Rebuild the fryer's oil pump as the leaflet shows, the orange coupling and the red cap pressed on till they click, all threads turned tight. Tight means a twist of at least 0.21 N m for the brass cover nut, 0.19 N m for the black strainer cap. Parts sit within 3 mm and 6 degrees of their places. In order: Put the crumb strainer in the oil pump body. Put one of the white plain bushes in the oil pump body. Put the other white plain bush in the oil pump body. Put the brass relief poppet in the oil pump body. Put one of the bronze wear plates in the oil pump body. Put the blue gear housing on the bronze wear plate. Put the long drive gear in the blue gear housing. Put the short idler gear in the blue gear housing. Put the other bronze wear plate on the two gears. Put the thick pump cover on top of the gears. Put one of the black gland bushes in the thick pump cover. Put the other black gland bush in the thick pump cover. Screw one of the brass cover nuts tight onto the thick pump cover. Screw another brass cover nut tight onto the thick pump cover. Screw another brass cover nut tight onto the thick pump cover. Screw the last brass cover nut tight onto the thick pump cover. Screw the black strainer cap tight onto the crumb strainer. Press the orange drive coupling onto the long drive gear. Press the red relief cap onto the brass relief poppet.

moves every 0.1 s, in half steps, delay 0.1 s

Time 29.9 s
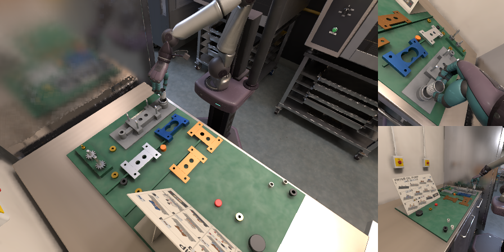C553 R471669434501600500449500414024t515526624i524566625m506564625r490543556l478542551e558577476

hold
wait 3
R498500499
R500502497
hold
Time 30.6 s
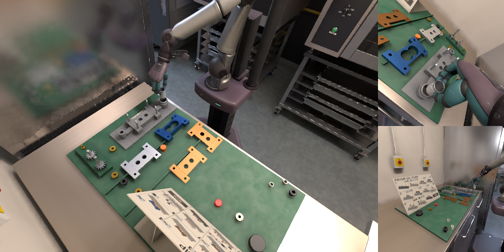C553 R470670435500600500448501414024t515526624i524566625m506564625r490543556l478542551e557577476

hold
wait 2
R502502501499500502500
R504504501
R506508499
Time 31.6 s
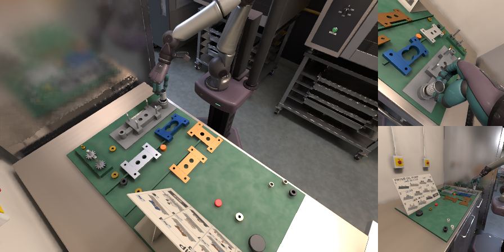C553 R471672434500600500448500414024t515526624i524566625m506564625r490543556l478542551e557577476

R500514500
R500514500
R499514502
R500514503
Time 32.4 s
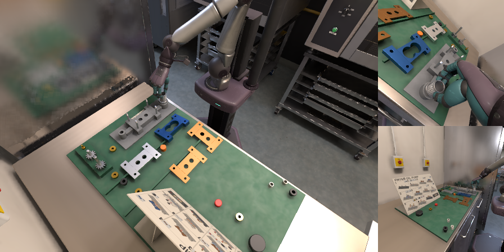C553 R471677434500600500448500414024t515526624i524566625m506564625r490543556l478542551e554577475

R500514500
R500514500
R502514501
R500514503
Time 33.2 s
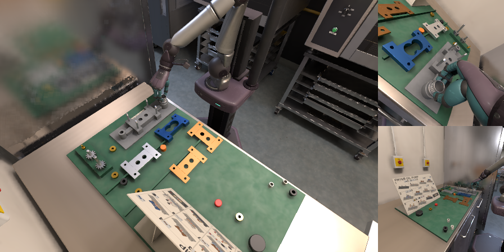C553 R471681434500600500448500414024t515526624i524566625m506564625r490543556l478542551e550576474

R502514501
R502514501
R502498501
hold
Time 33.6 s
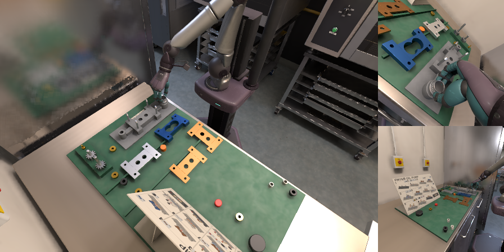C553 R471683434499600500449499414024t515526624i524566625m506563624r490543556l478542551e549576474

hold
hold
hold
hold
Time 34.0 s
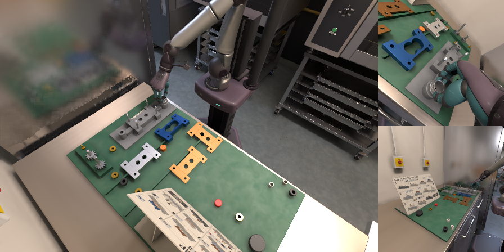C553 R471682434500600500448500414024t515526624i524566625m506563625r490543556l478542551e550576474

Rt500508499i500496500m500497499
Rt500502500i500499500m500499500
R502496501t500499500i500501500m500501500
R502492501t500497500i500503500m500503500
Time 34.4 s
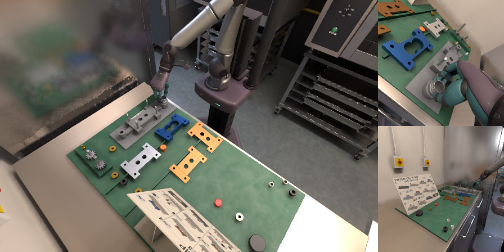C553 R471682434500600500448500414026t515525625i524567625m506564625r490543556l478542551e550576474

R506476495t500495500i500505500m500506500
R517462485t501493500i500508500m500511500r500499502l500499501
R546462457t501496500i500505500m500508500r500498506l501498505
R578474428m500504500r500498504l500498504
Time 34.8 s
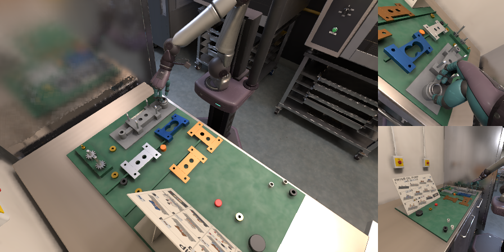C553 R474678432500600500448500414040t515519625i524574626m506574625r490542558l478541553e555577476

R597488413r500498506
R577496433r500499505l501499503
R544498463l501499503
hold
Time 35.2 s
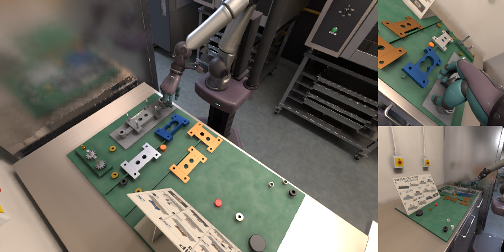C553 R486676420500600500448500414041t515519625i524574626m506574625r490540565l479539557e564579481

Rr500500501l500500502
Rr500500501
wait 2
Rt500504500i500498500m500498500
Rt500508499i499496499m500496499r500500498l500501499
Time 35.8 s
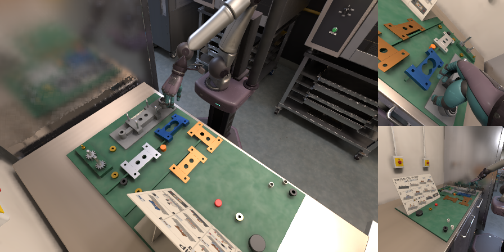C553 R487676420500600500448500414040t515520625i524574626m506574625r490540566l479539559e564579481

Rt500503500i500498500m500498500r500500499l500501500
Rt500499500r500500501l500500501
Ri500501500m500501500r500500501
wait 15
R493490482
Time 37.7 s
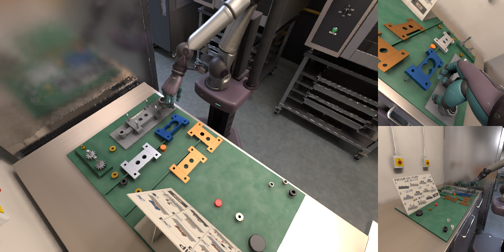C553 R487676420500600500448500414036t515521624i523572625m506572625r490540566l478539560e564579481

R488482463
R489482426
R496490396
R516500371
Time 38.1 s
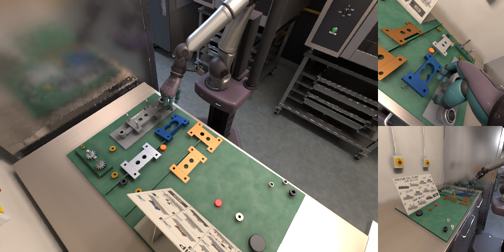C553 R485674410500600500448500414036t515521624i523572625m506572625r490540566l478539560e559578479

R535508358
R557510363
R570510372
R583510382
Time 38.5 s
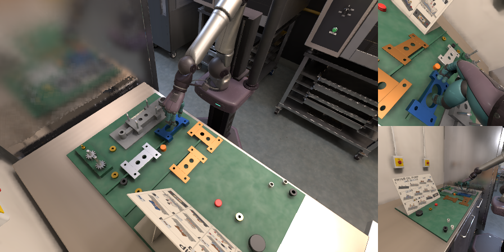C553 R493676389500600501449501414036t515521624i523572625m506572625r490540566l478539560e547576474

R591512388
R601512391
R609512394
R618512399
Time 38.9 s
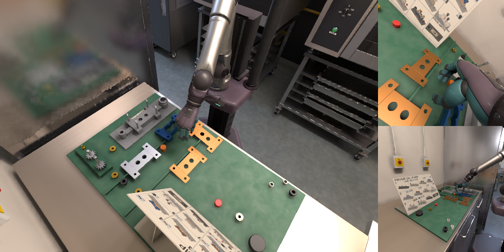C553 R508678371500600501449501414036t515521624i523572625m506572625r490540566l478539560e536576467

R624514401
R629514407
R631514411
R634514417e485528398
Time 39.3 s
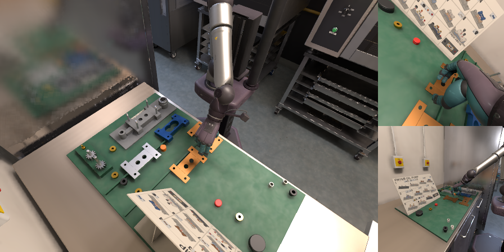C553 R529680355500600501449500414036t515521624i523572625m506572625r490540566l478539560e530579453

R638514422e495534395
R640514426
R642514430
R644514434
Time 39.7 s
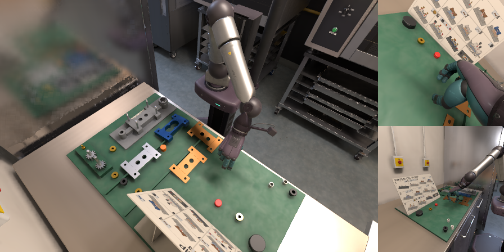C553 R551683342500600500448500414036t515521624i523572625m506572625r490540566l478539560e530585436

R645514435
R645516439
R640516446e556558410
R624516454
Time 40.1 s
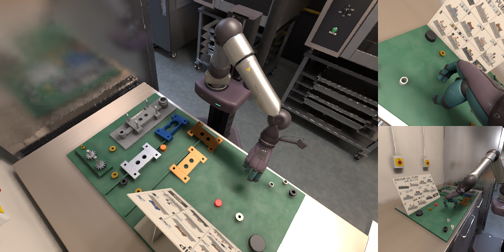C553 R575685332500600500448500414036t515521624i523572625m506572625r490540566l478539560e539593420

R601516467
R570514478
R540508490
hold
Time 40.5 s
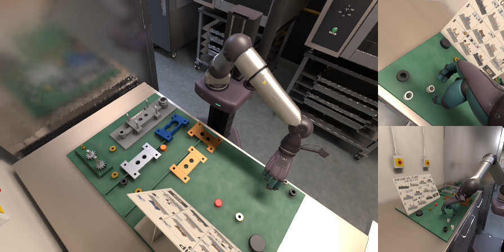C553 R588688327499600500448500414036t515521624i523572625m506572625r490540566l478539560e546600412

hold
hold
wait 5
R496516505t500505500i500496500m500496500
R494532508
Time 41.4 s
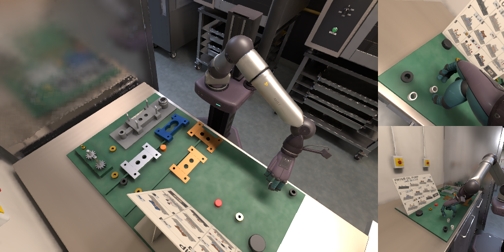C553 R589688327500600500448500414036t515521624i523572625m506572625r490540566l478539560e546600412

R494540508t500505500m500496500
R496536505t500505500i500496500m500496500
R498524503m500496500
Rt500504500i500496500m500496500
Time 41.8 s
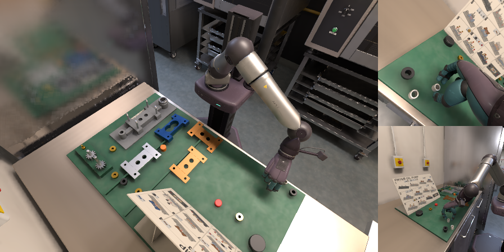C553 R588694327500600500449500414024t515528624i523567625m506567625r490540566l478539560e547602411

Rt499504500i500496500m500496500
Rt499504500i500496500m500496500
Rt500504500i500496500m500496500
Rt500505500i500496500m500496500
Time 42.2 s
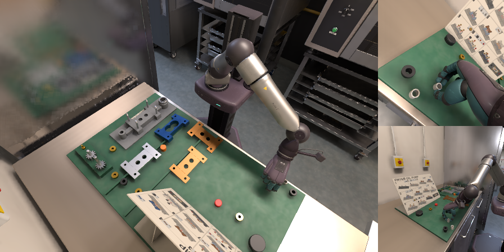C553 R588695328500600500449500414015t515533625i523562625m506562625r490540566l478539560e547602410

Rt500503500i500496500m500496500
R498494503t500502499i500499500m501500500
R491482508t501506498i500498499m500499499r500500499l501500499
R477468517t501511496i499497498m500497498r500500497l501500497
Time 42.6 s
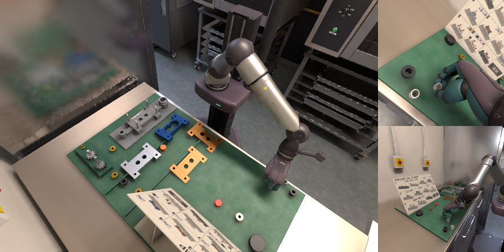C553 R588695328500600500448500414012t515533625i524561626m506560626r490540566l478539560e546601411

R448454535i499495498m500495498
R417450555m500495498r500500497l501500497e446444570
R390446572r500500497l501500497e437434593
R374448582501500498500
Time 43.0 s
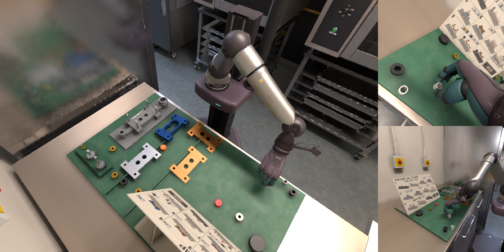C553 R579688333500600500449500414010t515535624i524561625m506560625r490540563l479539556e539593421

R365448588r500500497l500500498
R364452589r500500497l500500498
R362454591
R362458591
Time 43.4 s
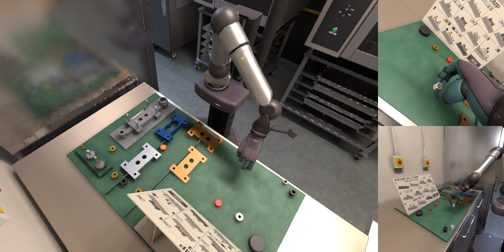C553 R557680346501600500449500414010t515535624i524561625m506560625r490540559l479539553e532582442

R359460591t501509498r500501498l500501499
R359460591
R359462591
R359464591r499501499l500501499
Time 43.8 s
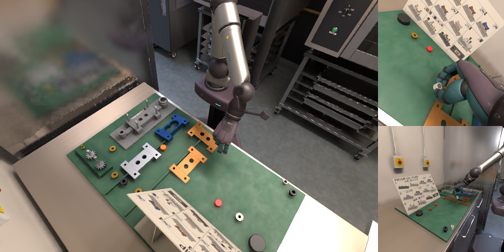C553 R535674360501600500449501414010t515535624i524561625m506560625r491541557l479540552e537577464

R359468591
R358470590
R358472590r500502499l500501499
R357476592
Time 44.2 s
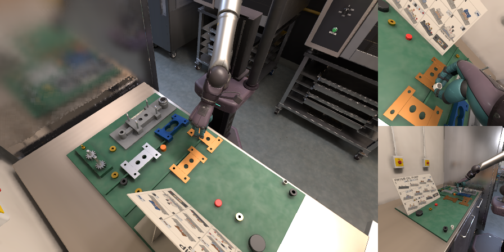C553 R512669375501600500448501414010t515535624i524561625m506560625r490541557l478541551e547576475

R357480592
R357484592
R357490592
R355498593
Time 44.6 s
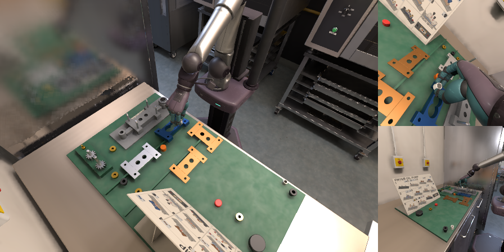C553 R489666389501600500448501414010t515535624i524561625m506560625r490543556l478542551e549576476

R357510592
R359524591
R370546584
R384566575
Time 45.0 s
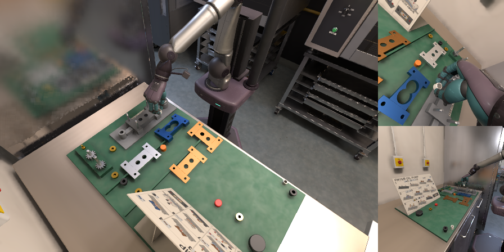C553 R466668403501600500448501414010t515535624i524561625m506560625r490543556l478542551e540576471

R417576555
R448574535500500503500
R475552519
hold
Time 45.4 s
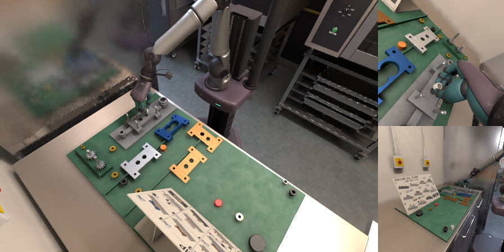C553 R452680411501600500449501414010t515535624i524561625m506560625r490543556l478542551e528578466

hold
hold
hold
hold
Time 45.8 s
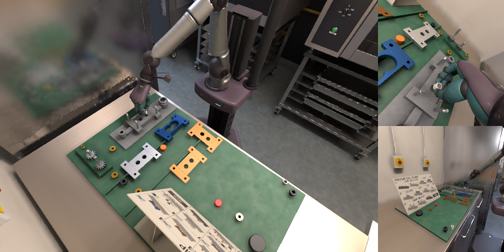C553 R451682412500600500449500414010t515535624i524561625m506560625r490543556l478542551e528578466

hold
hold
R503500500
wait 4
R500504503
R500510503
